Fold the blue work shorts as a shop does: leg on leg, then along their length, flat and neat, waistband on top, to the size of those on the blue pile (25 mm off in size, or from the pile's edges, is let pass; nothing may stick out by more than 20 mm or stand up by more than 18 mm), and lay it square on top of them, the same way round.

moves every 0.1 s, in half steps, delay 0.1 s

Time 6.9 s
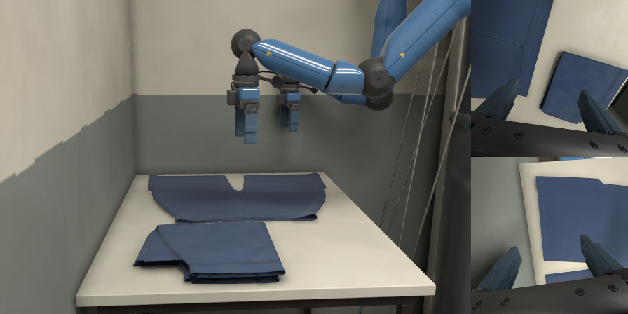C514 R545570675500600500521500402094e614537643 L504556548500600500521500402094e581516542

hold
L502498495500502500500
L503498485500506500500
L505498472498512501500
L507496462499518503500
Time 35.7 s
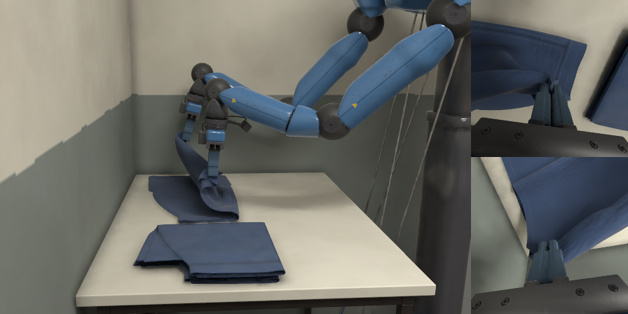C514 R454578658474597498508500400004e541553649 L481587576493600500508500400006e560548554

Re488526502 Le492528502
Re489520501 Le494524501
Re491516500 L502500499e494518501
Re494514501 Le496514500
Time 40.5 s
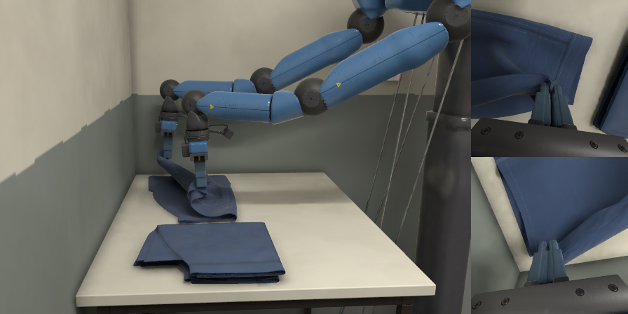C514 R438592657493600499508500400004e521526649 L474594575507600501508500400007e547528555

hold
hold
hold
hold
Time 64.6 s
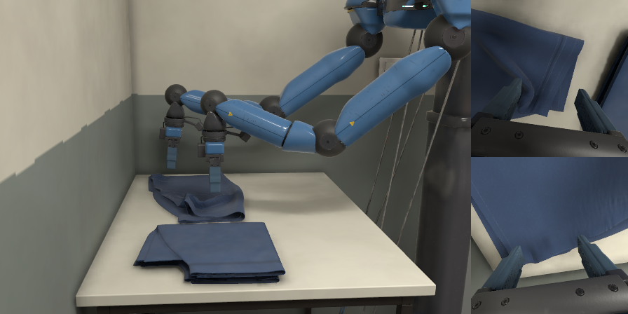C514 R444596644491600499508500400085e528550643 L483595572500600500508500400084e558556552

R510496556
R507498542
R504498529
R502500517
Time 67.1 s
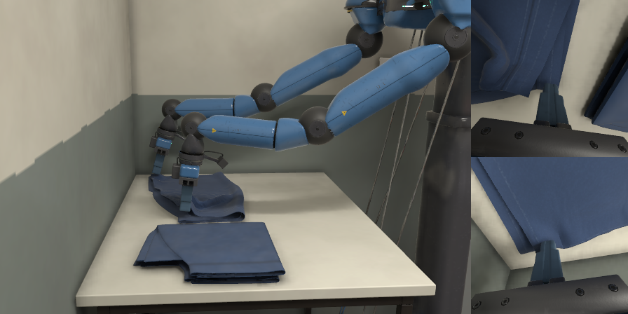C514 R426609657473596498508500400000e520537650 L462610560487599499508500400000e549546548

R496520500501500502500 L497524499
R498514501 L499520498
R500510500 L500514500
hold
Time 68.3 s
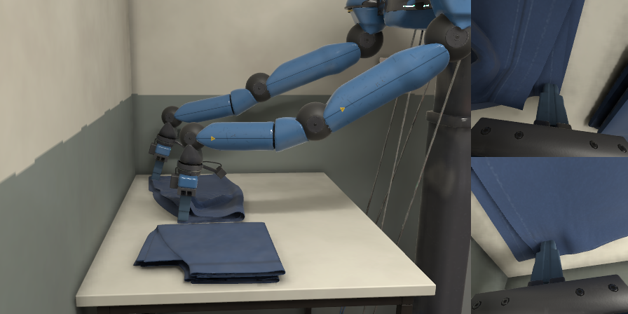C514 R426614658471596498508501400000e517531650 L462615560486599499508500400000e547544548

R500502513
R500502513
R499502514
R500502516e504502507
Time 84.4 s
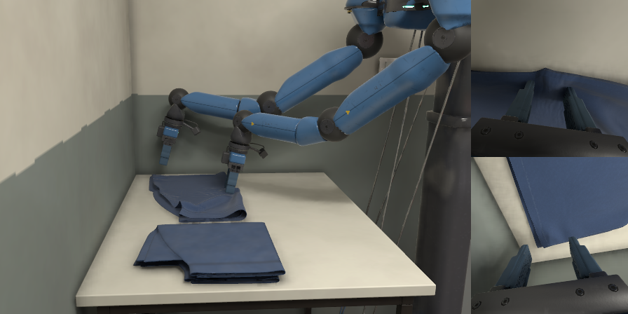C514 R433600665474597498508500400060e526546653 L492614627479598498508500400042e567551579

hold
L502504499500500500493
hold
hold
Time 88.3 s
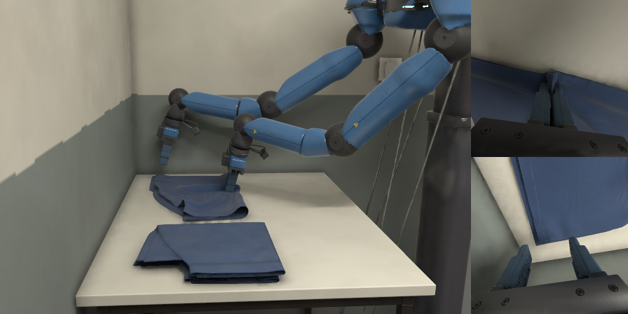C514 R433600665474597498508500400060e526546653 L492613627478595522507524403008e571560570

R504500473 L501498502529500503500
R504500466 L502498499530500502500
R506502456501500497500 L502496499528500501500
R505500450 L502496499526500502500
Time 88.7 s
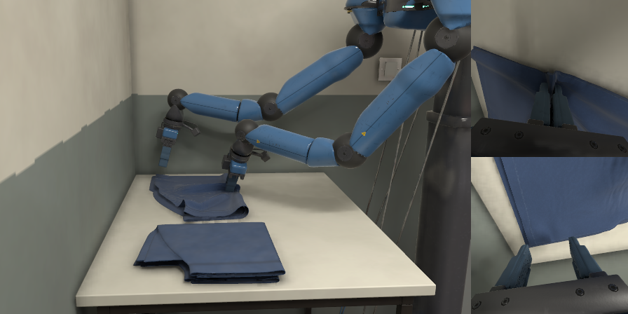C514 R433600658476597499508501400060e527547650 L492612627476588542507544411008e575566563

R506500447500500496500 L501496502520500503500
R507502446 L501498502514500501500
R507502446 L500498500
R508502448501500497500
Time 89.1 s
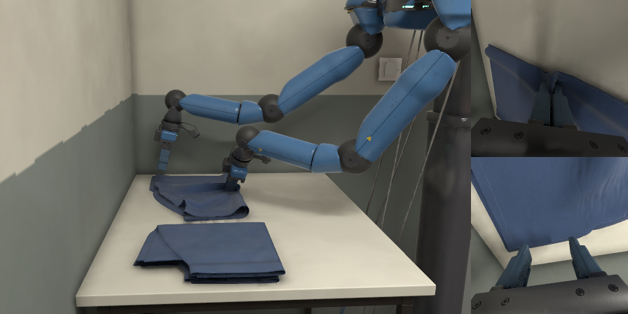C514 R435600645478598499508501400060e527549643 L492612627475581553506556417007e577569559

R507500449500500496500
R506500447
R506502447500500496500
R507502449
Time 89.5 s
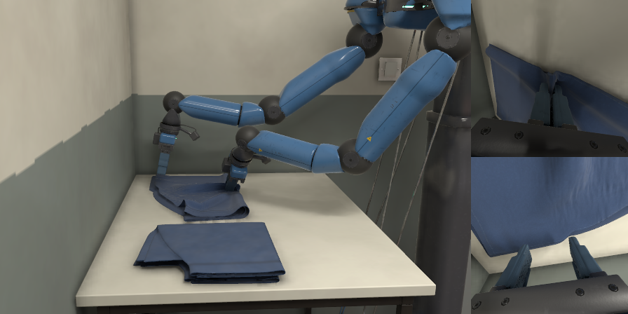C514 R436601633481598499508501400060e527548638 L492612627475581553506556417007e577569559

R505500454
R506500460499500498500
R504500470
R503500480
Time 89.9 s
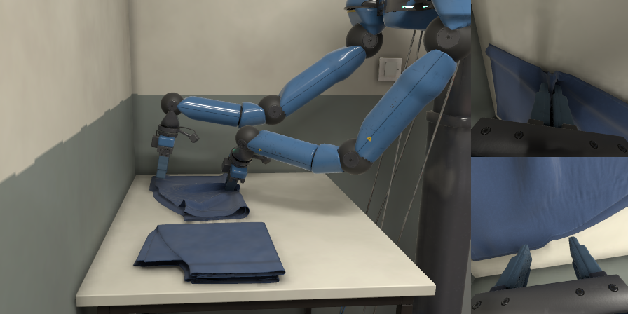C514 R437601625482598499508500400060e527548633 L492612627475581553506556417007e577569559

R501500490
hold
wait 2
R500504500
R500508500
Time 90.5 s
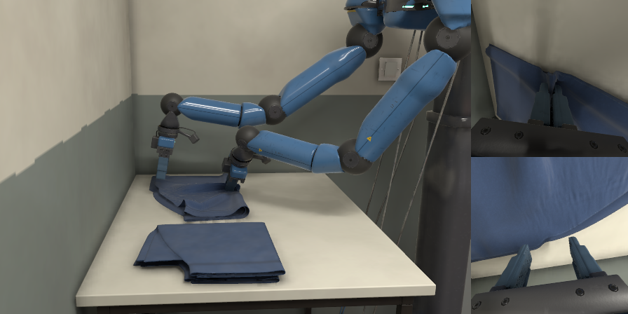C514 R437601623482598499508500400060e527548633 L492612627475581553506556417007e577569559

R499514498
R499518498
R499524498
R499528498502500499500
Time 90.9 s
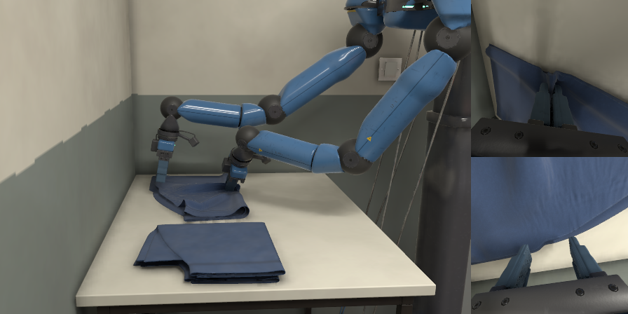C514 R437604623482598499508500400060e527548633 L492612627475581553506556417007e577569559

R498530496
R498528496
R499526498
R499522498
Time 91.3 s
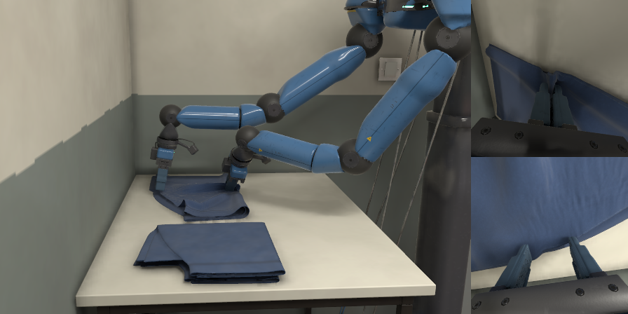C514 R437611623483599500508501400060e526546632 L492612627475581553506556417007e577569559

R499516498
R500510500
hold
hold
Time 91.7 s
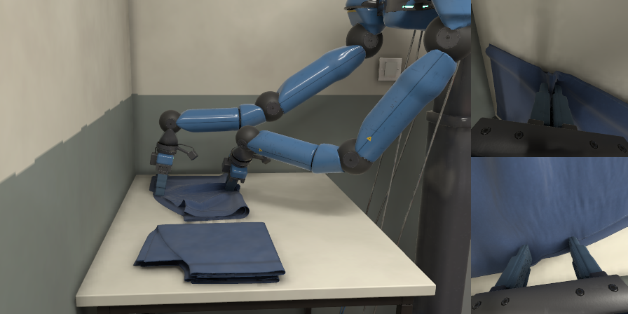C514 R436614622483599500508501400060e525545632 L492612627475581553506556417007e577569559

R500504500499500498492
hold
hold
hold
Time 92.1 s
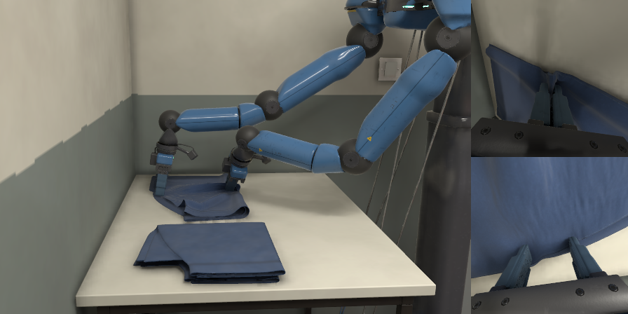C514 R436614622484599499508500400054e524544632 L492612627475581553506556417007e577569559

hold
hold
R500504500500500500495
hold
hold
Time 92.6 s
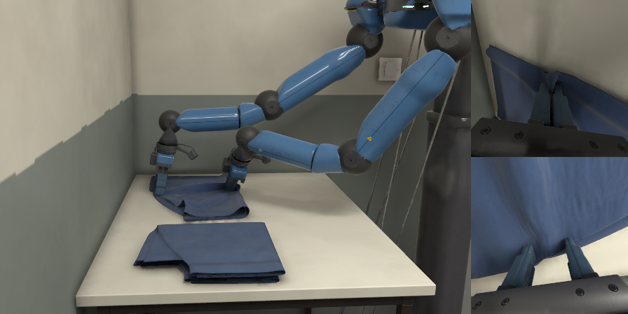C514 R436614622483599499508500400048e524544632 L492612627475581553506556417007e577569559

R501504502500500500493
hold
hold
hold
R502504499500500500494
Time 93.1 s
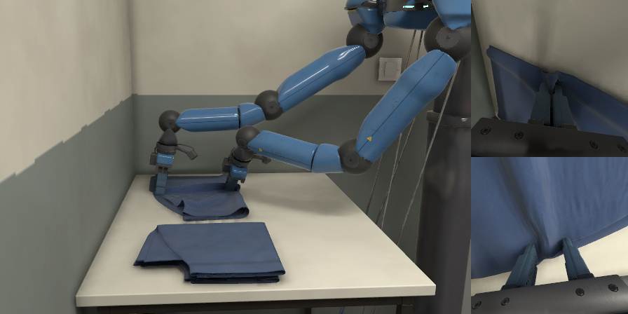C514 R436614622483599499508501400041e524544632 L492612627475581553506556417007e577569559

hold
hold
R501504502500500500493
hold
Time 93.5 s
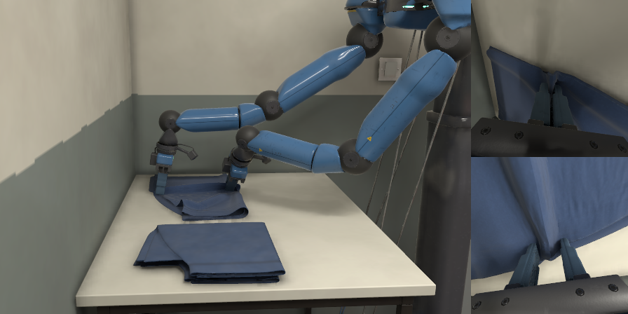C514 R436614622483599499508501400036e524544632 L492612627475581553506556417007e577569559

hold
R500504500500500500494
hold
hold
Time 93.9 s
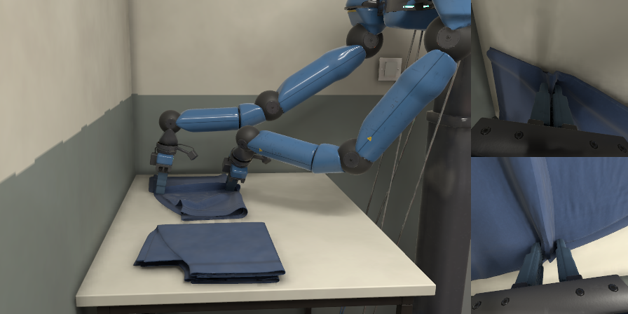C514 R436614622483599499508501400024e524544632 L492612627475581553506556417007e577569559

R501504502500500500493
hold
hold
R502504499500500500493
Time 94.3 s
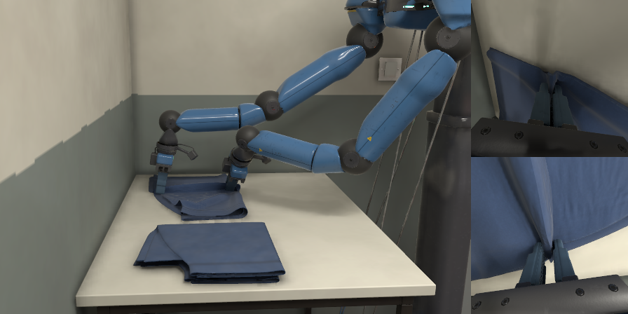C514 R436614622483599499508501400018e525544632 L492612627475581553506556417007e577569559

hold
hold
R500504500500500500495
R500504500500500500495
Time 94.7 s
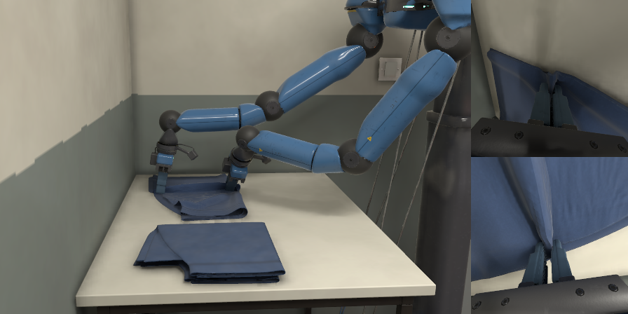C514 R436614622483599499508501400013e525544632 L492612627475581553506556417007e577569559

R500504500500500500495
R500504500500500500495
R500504500500500500495
hold
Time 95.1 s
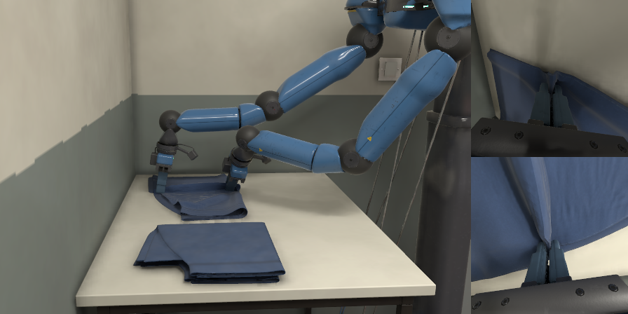C514 R436614622483599499508501400008e525544632 L492612627475581553506556417007e577569559

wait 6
R500500500 L500496500
R500490500e501484502 L500486500e500484500
R500474500e500466500 L500470500e500466500
R500456500e500458500 L501456502e500456500
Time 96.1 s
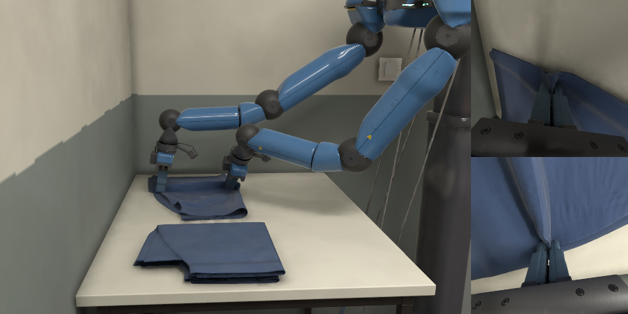C514 R436613622483599499508501400008e525543632 L492609627475581553506556417007e577568559

R503446501e503462501 L503448501e500458500
R503446501e501460502 L502448499e500458500
R502454499e500458500 L500454500e500458500
R500456500e498458501 L500456500e500458500
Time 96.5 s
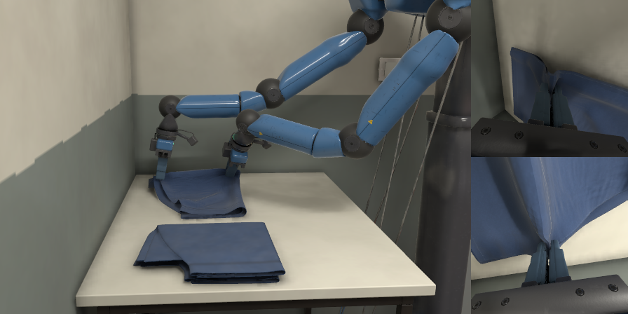C514 R436601622483599499508501400008e525534632 L492598627475581553506556417007e577558559

R500458500e498458501 L500458500e500458500
R500458500e498456501 L500458500e500458500
R500458500e498458501 L500458500e500458500
R500462500e498458501 L502462499e500460500
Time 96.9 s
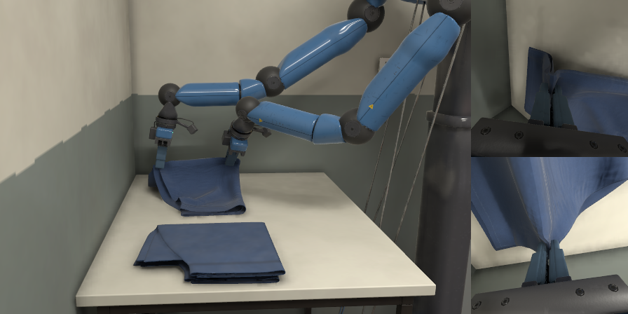C514 R436592622483599499508501400008e525525632 L492589627475581553506556417007e577549559

R500476500e498460501 L502476499e502466499
R500490500
hold
hold
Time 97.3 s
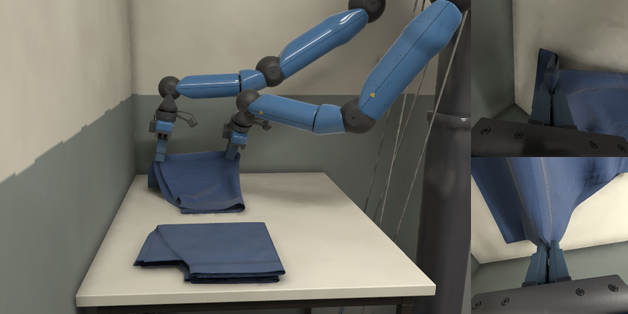C514 R436588622483599499508501400008e525518632 L492585627475581553506556417007e577542559

hold
hold
hold
hold
hold
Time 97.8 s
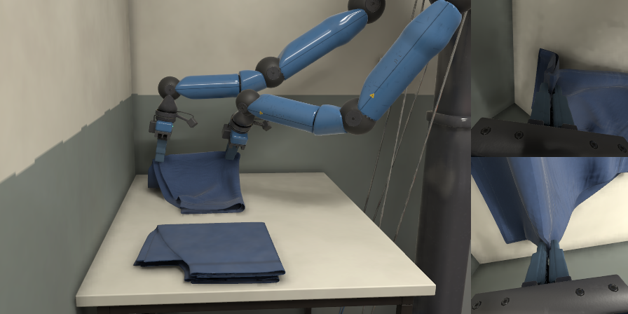C514 R436588622483599499508501400008e525518632 L492585627475581553506556417007e577542559

R502492499497500499500 L502494499
R504486498493500499500 L502488499
R505480497491500500500 L505482497501500502500
R506472494488500499500 L506478494
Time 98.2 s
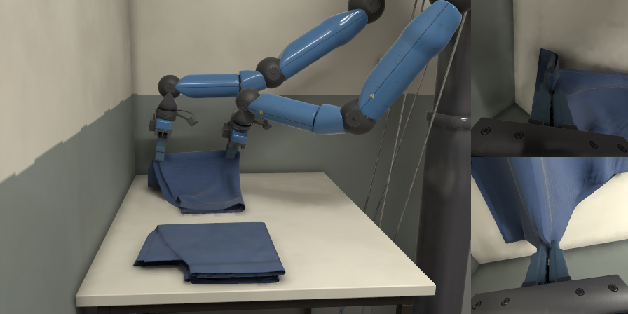C514 R436586622483598496508497400008e526519633 L492584627475581553506556417007e578542558

R508466493484500500500 L506472494501498502500
R508460493482500501500 L508468493
R509458491479500500500 L509466491
R509456488478500498500 L508464489499498503500
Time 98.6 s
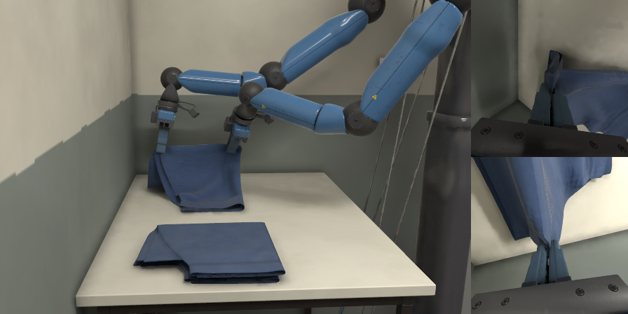C514 R438580621483598486508487401008e528522635 L493578626473581553507556418007e579543558

R510456490477500499500 L509462491
R510456490477500499500 L509462491501500502500
R509458488477500499500 L508464489501500502500
R508460489478500501500 L509464488499498503500
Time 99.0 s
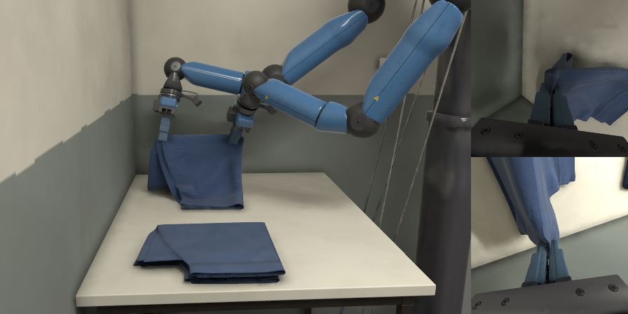C514 R440570619484594470508471405008e529524639 L495570623472580552506556417007e580544557

R509462488479500500500 L509464488499498503500
R509460486478500498500 L509464488500498504500
R509460486477502499500 L509464488500498504500
R509462486478502501500 L510464485500496504500
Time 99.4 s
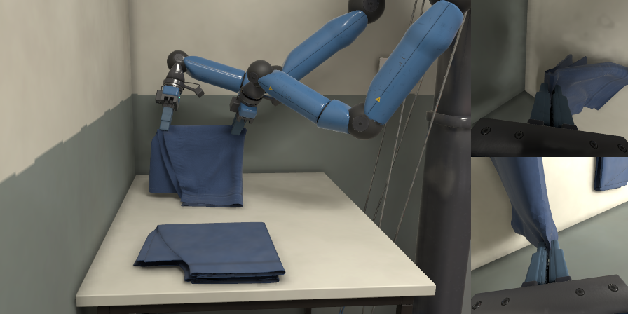C514 R442562616484588455507456411008e530525641 L497563621469580552506556417007e581545556

R510464485478500501500 L510464485
R510464485478502501500 L510464485499498503500
R510466485477502499500 L510464485500498504500
R509466484477500499500 L509466484500498504500
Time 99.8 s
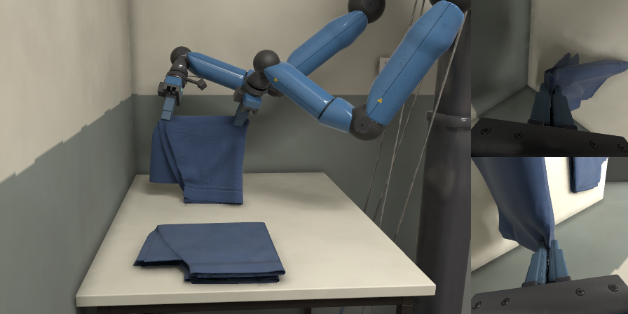C514 R444553612483578439506439421007e531527644 L499554617465579550506556417007e583546555

R509466484478500501500 L509466484500498504500
R509466484478502501500 L509464484500496504500
R509470484479502500500 L511468483
R509472484479500500500 L509470484499498503500
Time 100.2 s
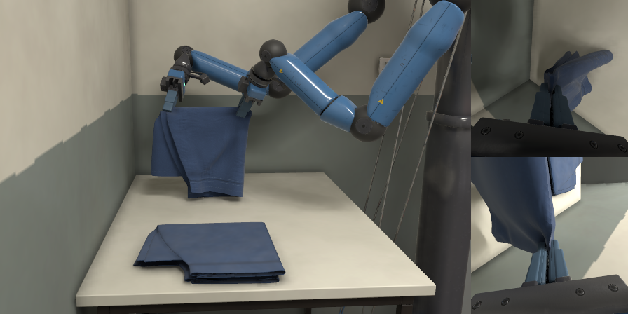C514 R445547609483568429505428430007e533528646 L501548614462578550507556417007e583546555

R509478486482500501500 L509474486500498504500
R505482488487502500500 L508478489
R504486491488502499500 L504484491
R503488494491500500500 L503488494501500502500
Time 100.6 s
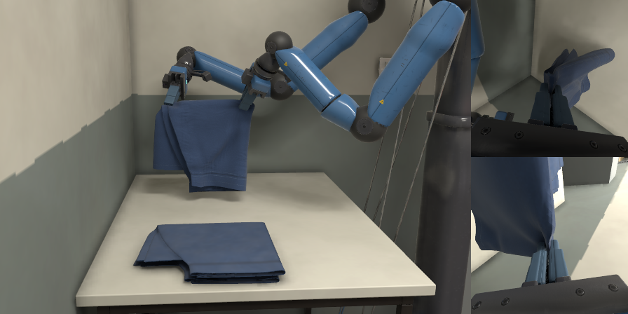C514 R447542606482558421505420440007e534529646 L503542611459577549506556417007e583546554

L503494496
R502498499
hold
hold
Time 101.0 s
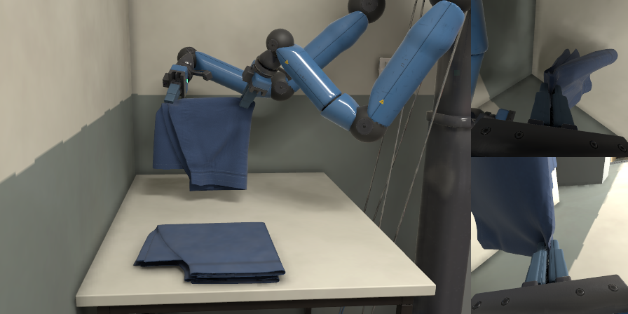C514 R447541605482555419505418443007e535530646 L503541610459577549506556417007e583546554

hold
hold
hold
hold
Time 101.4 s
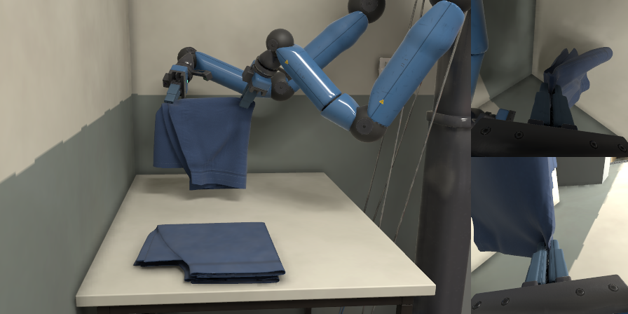C514 R447541605482555419505418443007e535530646 L503541610459577549506556417007e583546554

hold
hold
hold
hold
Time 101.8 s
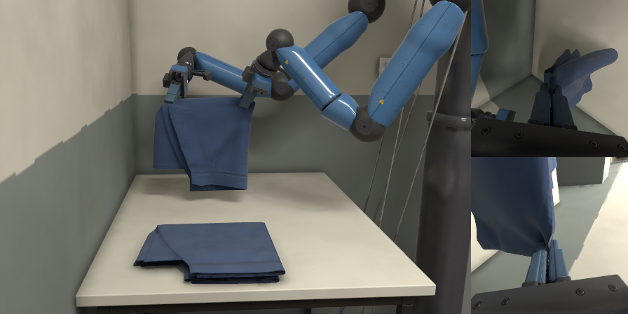C514 R447541605482556419505418443007e535530646 L503541610459577549506556417007e583546554

hold
hold
hold
hold
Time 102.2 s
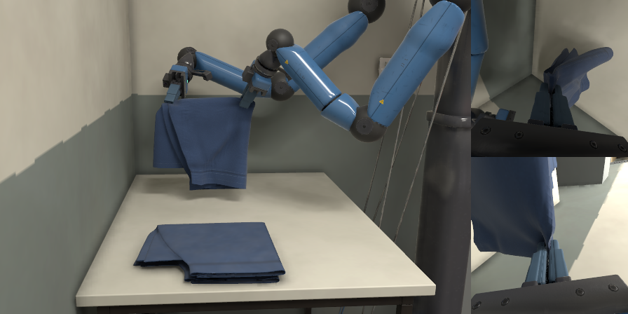C514 R447541605482556419505418443007e535530646 L503541610459577549506556417007e583546554

hold
hold
hold
hold
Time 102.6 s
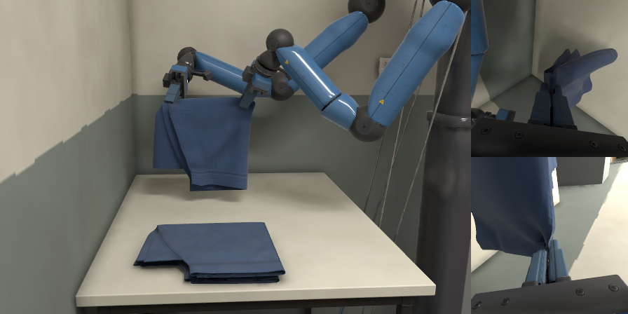C514 R447541605482556419505418443007e535530646 L503541610459577549506556417007e583546554

hold
hold
hold
hold
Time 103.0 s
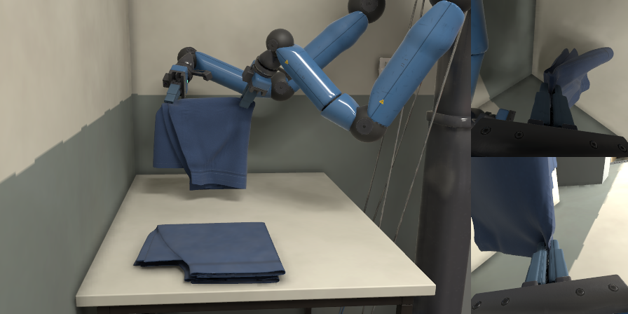C514 R447541605482556419505418443007e535530646 L503541610459577549506556417007e583546554

hold
hold
hold
B500503508
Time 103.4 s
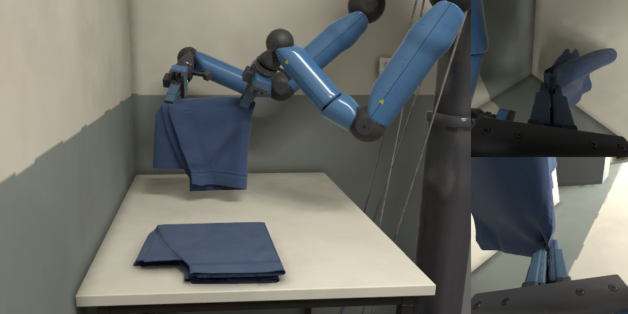C514 R447541605482556419505418443007e535530646 L503541610459577549506556417007e583546554

B500508524
B501514541
B502519553
B503522559
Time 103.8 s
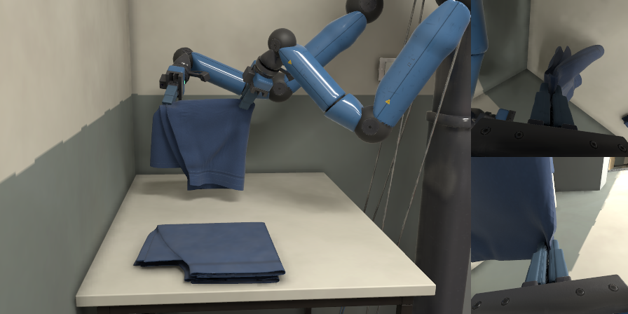C514 R447541591488555417509418444007e532530637 L502541600456577546512556418007e586546548

B503520556
B502516546
B501510530
L502496514
